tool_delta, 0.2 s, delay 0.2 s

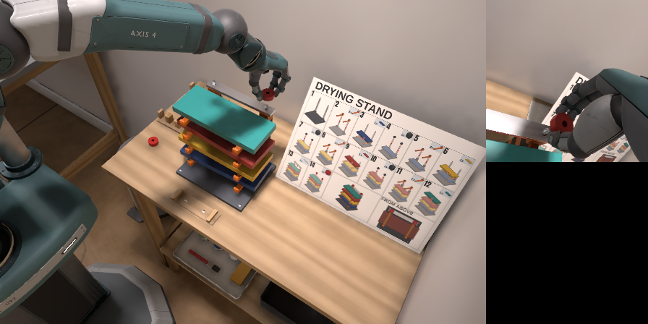R 59 582 654, 0 100 0, 84 0 54, 23, tips 15 27 124, 24 64 125, 7 66 125. Base. Camera 874, 0 79 61, 100 -1 0

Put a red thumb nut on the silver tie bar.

R501501515499500500485t502519494i499491497m500489496 B500500500
